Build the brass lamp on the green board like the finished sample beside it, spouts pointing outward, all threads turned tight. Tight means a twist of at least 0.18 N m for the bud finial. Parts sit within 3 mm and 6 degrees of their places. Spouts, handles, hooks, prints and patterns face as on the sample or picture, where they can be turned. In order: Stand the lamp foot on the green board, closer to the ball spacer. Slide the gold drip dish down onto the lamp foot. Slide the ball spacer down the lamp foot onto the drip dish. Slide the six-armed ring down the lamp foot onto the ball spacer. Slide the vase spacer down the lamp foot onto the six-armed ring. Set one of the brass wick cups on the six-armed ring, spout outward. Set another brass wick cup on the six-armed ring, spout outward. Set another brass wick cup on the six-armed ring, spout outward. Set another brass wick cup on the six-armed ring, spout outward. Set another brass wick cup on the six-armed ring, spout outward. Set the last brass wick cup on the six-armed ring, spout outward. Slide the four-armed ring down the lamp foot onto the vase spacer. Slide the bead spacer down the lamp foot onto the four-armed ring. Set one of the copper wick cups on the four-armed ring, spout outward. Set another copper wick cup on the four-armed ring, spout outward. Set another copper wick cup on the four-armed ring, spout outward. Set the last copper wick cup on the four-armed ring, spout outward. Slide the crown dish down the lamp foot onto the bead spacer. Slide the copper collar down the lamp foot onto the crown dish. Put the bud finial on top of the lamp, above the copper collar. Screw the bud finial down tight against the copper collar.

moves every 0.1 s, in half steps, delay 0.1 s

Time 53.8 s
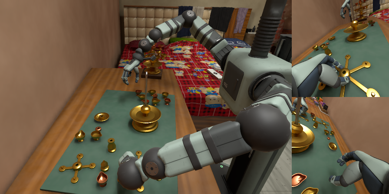C530 R483602467505599486414497449041t513512604i520566605m505566605r492534555e559530519 L496631354538587533565500424014t512481604i512443605m505464557r492466551e557555318

L502482500m500500497r500500498
L503466505
L505446515500498500500
L505424525m500499498r500499498e516466497
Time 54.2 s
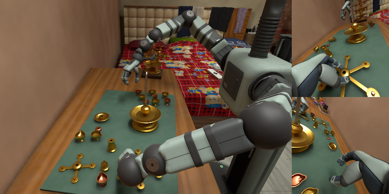C530 R482602467506599486414498449041t513512604i520566605m505566605r492534555e559530519 L496625356538587533566500425014t512480605i512443605m505464555r492466550e559551318

L507406537500496500500
L509396545500496500500
L509392547500496500500
L508392549500496500500r500499499
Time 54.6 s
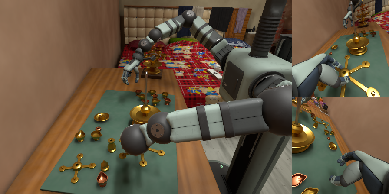C530 R483602467506599486414498449041t513512604i520566605m505566605r492534555e559530519 L497605364537587534568500427015t512480605i512443605m505463553r492465548e564541317

L506394552500494500500
L502396559500492500500
L501404565500488500500
L498408574500484500500
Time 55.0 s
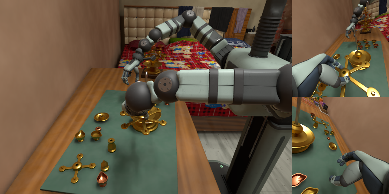C530 R483602467506599486414498449041t513512604i520566605m505566605r492534555e559530519 L497584376534587536572500431015t512480605i512443605m505463553r492464547e567533320

L498414580502480500500
L496424584502478500500
L498426590500478502500
L500436590500480500500
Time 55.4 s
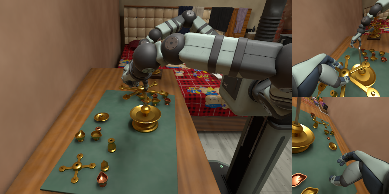C530 R483602467506599486414498449041t513512604i520566605m505566605r492534555e559530519 L496567394528587541582500443015t512480605i512443605m505463553r492464547e567525327

L504448583500482500500e487478539
L506468570500484500500
L510488551
L510500531502496502500
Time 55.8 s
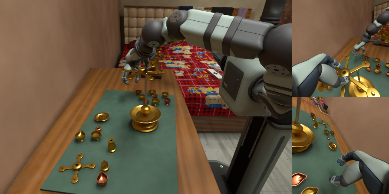C530 R483602467506599486414497449041t513512604i520566605m505566605r492534555e559530519 L497560410524587544588500452015t512480605i512443605m505463553r492464547e565521334

L507502513
hold
hold
hold
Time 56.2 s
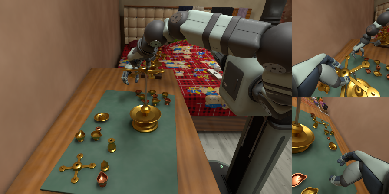C530 R483602467506599486414497449041t513512604i520566605m505566605r492534555e559530519 L497561411523586545588501452015t512480605i512443605m505463553r492464547e565521334

hold
hold
L501498496
hold
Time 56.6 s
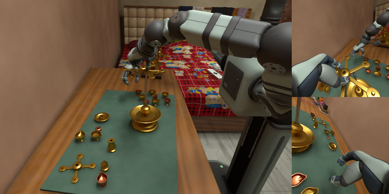C530 R483602467506599486414497449041t513512604i520566605m505566605r492534555e559530519 L497561411523586545588501452015t512480605i512443605m505463553r492464547e565521334

hold
L504496499
hold
hold
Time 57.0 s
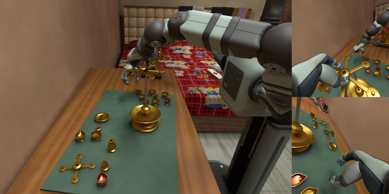C530 R483602467506599486414497449041t513512604i520566605m505566605r492534555e559530519 L497561411523586545588501452015t512480605i512443605m505463553r492464547e565521334

hold
hold
hold
L508498509
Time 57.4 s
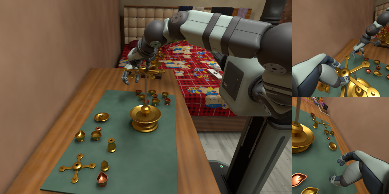C530 R483602467506599486414497449041t513512604i520566605m505566605r492534555e559530519 L497561411523586545588501452015t512480605i512443605m505463553r492464547e565521334

L514498518500502500500
L519498525498506500500
L522502526500506500500
L516508521500504500500
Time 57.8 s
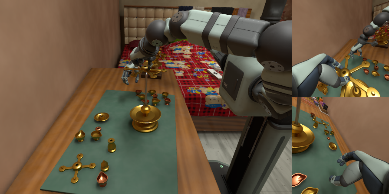C530 R483602467506599486414497449041t513512604i520566605m505566605r492534555e559530519 L500562416524587543586501450015t512480605i512443605m505463553r492464547e565521335

L508512509
L504512501
L504512499
L502510500
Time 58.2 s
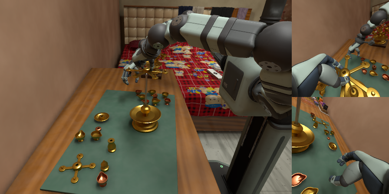C530 R483602467506599486414497449041t513512604i520566605m505566605r492534555e559530519 L501564417525587543586501449015t512480605i512443605m505463553r492464547e564521335

L502512498
L504510497
hold
hold
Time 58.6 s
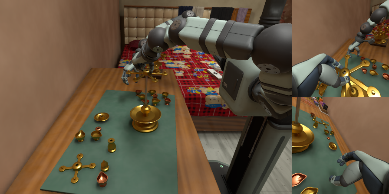C530 R482602467506599486414498449041t513512604i520566605m505566605r492534555e559530519 L501567417525587543586501449014t512480605i512443605m505463553r492464547e564522335

hold
L504508497i503521493
L504524497
L502546498
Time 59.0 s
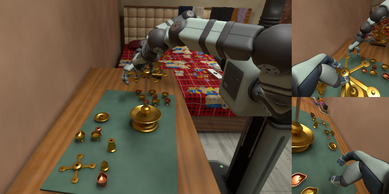C530 R483602467505599486414497449041t513512604i520566605m505566605r492534555e559530519 L501569417525587543586501449014t513480605i512443605m505463553r492464547e563523334

L502564498
L504582497
L504594497
L502594498
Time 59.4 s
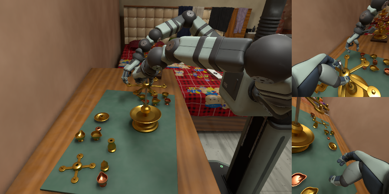C530 R483602467505599486414497449041t513512604i520566605m505566605r492534555e559530519 L501586417525587543586501449014t513480605i512443605m505463553r492464547e559528333

L502584498
L504568497t501482494
L504550497e479532498
L502532500
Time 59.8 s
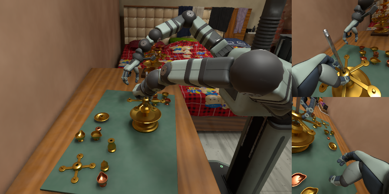C530 R483602467505599486414497449041t513512604i520566605m505566605r492534555e559530519 L501601417525587543586501449014t513480604i512443605m505463553r492464547e554535332

L502522500t500486496i503516495
Lt500495499i501505499
Lt501500500i500499500
L504496497
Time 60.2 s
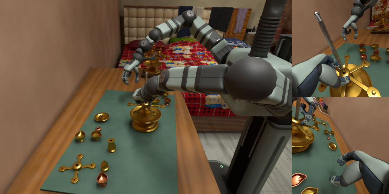C530 R483602467505599486414497449041t513512604i520566605m505566605r492534555e559530519 L501604417525587543586501449016t513481604i512442606m505463553r492464547e553537332

Lt501500500i500499500
Lt500501500
L502498500t500503500i500498500
Lt500506500i500493500m500501503r500501502
Lt499508500i500491499m500500505r500502505
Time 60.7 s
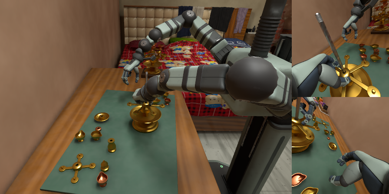C530 R483602467505599486414497449041t513512604i520566605m505566605r492534555e559530519 L501604417525587543586501449020t513484604i512438606m505463553r492464547e553537332

Ri500501500 Lt500505500i501493500m500500505r500502506
Rt500495501i499506501m499491496 Li501497500m500500505r500501505
Rt500487501i497514501m499479485 Lm500500505r500500504
Rt500481500i495517500m499473469 Li500501500
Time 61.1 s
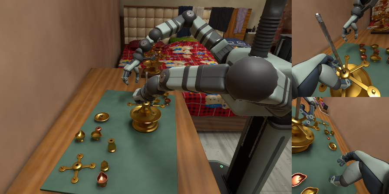C530 R483602467505599486414497449044t513508605i519572606m505557601r492534555e559530519 L501604417525587543586501449028t513489604i513432606m505463560r492466554e553537332

Rt500482498i495515498m501479465
Ri495511498m501490473 Lm500500501
hold
Rm500500494
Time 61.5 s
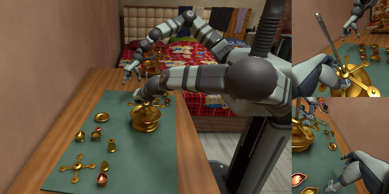C530 R483602467505599486414497449059t513491604i513589604m505537565r492534555e559530519 L501604417525587543586501449028t513489604i513432605m505463562r492466555e553537332

hold
Rt500499500
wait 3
R509496504502496502500t500503501i500497501 L499488494
R520492510504490501500t500506501i500494501 L495476487t500498500i500502500
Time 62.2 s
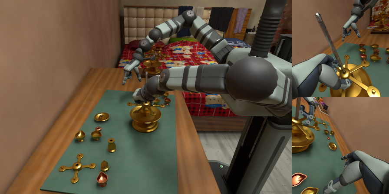C530 R483602467505599486414497448060t512489603i512588604m505537563r492534555e560530520 L501604417525587543586500449028t513489604i513432605m505463562r492466555e553537332

R534490518507482503500t500509501i500491501 L489462476t500496500i500503500
R545490524509476504500t500511501i500490500 L484456460t500491499i500509499m500500498r500500499
R555496528511472506500t500511500i500493499 L473464438500498500500t500499500i500502500m500501500r500500501
R557508529511470506500t500505500 L466480419500496500500i500499500
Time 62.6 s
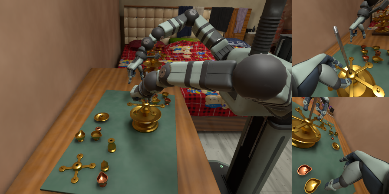C530 R489600471505600491421498439047t513498605i512577607m505537563r492534555e564528523 L498597412525587543586501449023t513486604i513436605m505463562r492466555e556535330

R550528525509472506500t500504500i500502499 L455492409m500500501r500500501
R538542519507476505500t500503500i500499500 L449502408
R525546511505486503500i500497500 L442516416
R514540507502494502500t501510500i501489500m500500498r500500499 L433526422
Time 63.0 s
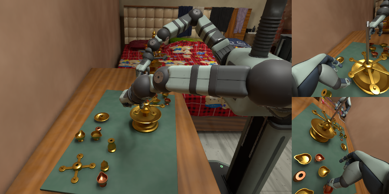C530 R499607477501600499436500423038t513505605i513574606m505537563r492534555e570530529 L488595392524587544587501451024t513486604i513435605m505464562r492466556e559537325

R505524503502498502500t500501500i500499500m500499500r500500501 L428532427500502500500
L429534431
Rm500500501r500500501 L433538438500502500500
L441542449
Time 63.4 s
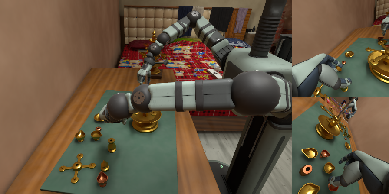C530 R500611477500600501437500422033t513508605i513571606m505536562r492534556e569531529 L473602376525586544586500450025t513487604i513435605m505463562r492466556e550546330

L459542467
L479534486
R504498499 L493520495
hold
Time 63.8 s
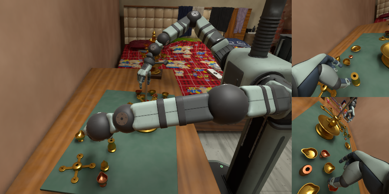C530 R500611477500600501437500422035t513507605i513572606m505537562r492534556e569531529 L465611370526586543586500449025t513487604i513435605m505463562r492466556e545554334

hold
hold
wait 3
R502498498
hold
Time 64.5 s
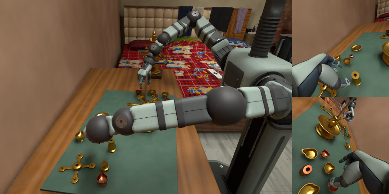C530 R500611477500600501437500422035t513507605i513572606m505537563r492534556e569531529 L464611370525586543586500449025t513487604i513435605m505463562r492466556e545554334

hold
hold
L507508505
L512518508
L517534513
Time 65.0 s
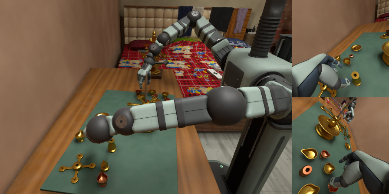C530 R500611477500600501437500422035t513507605i513572606m505537563r492534556e569531529 L465612371525586543586500449025t513487604i513435605m505463562r492466556e545554334

L518544519t500498500i500502500
L516542519t500494500i500505500
L514534518500502500500
L511524514i500505500
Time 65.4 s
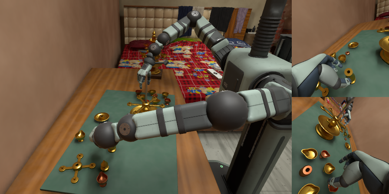C530 R500611477500600501437500422035t513507605i513572606m505537563r492534556e569531529 L468621375525586543586500449020t513484604i513438605m505463562r492466556e545557333

L508516511t500496500i500505500
L505506505t500496500i500505500
Li500505500
Lt500496500i500505500
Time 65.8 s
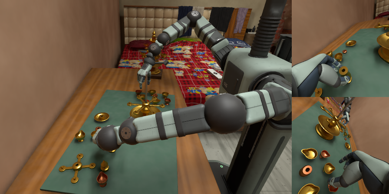C530 R500611477500600501437500422035t513507605i513572606m505537563r492534556e569531529 L469624376526586543586500449013t513479605i513443605m505463562r492466556e545558333

Lt499496500i500505500
Lt500496500i500501500
Lt500499499i500504499
Lt500495498i501507498m500500499r500500498
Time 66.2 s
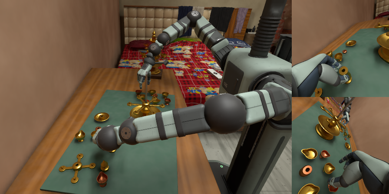C530 R500611477500600501437500422035t513507605i513572606m505537563r492534556e569531529 L469624376526586543586500449008t513476605i513446606m505463562r492466556e545558333

L502498500m500500497
Lt500494498i501507498r500500497
Lt501494499m500500497
Lm500500497r500500498
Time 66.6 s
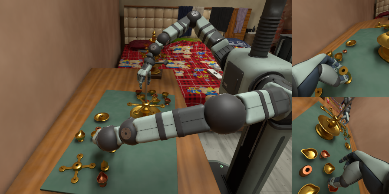C530 R500611477500600501437500422035t513507605i513572606m505537563r492534556e569531529 L469624376526586543586500449007t512476604i513448605m505463560r492466553e545558333

Lt501493499r500500498
Lm500500497r500500498
Li501507498r500500498
Lm500500497r500500498
L502496502t501492498i501508498r500500498
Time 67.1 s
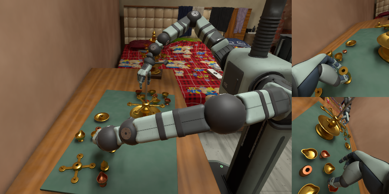C530 R500611477500600501437500422035t513507605i513572606m505537563r492534556e569531529 L469624376526586543586500449007t512476604i513448605m506463556r492466550e545558333

Lr500499498
Lm500499498
L502496500t502492498r500499498
Lt502491498i502509497
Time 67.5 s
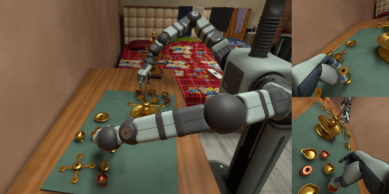C530 R500611477500600501437500422035t513507605i513572606m505537563r492534556e569531529 L469624377526586543586500449007t512475604i513448605m506463553r492465548e545558333

L502490500r500499499
L504478499
L509458502t501490497i501509497
L514434507500502500500i501510497
